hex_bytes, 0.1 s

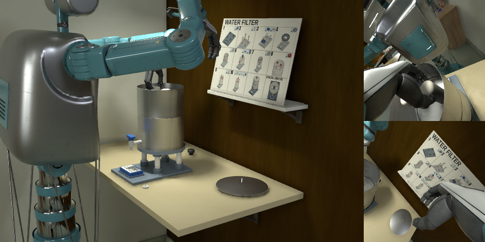R 84 122 1511, 0 100 -1, 74 1 68, 47, tips 15 16 125, 24 77 125, 6 78 125. L -108 272 1747, 0 100 0, 58 0 81, 36, tips 16 -21 124, 24 -72 125, 6 -72 125. Base. Camera 618, 0 23 97, 100 -1 0

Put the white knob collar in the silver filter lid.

8008008008008008008378008008008008008008008008008037FE80B7F3808804C3D7FF87480D8027CD8008007CC80D800800800
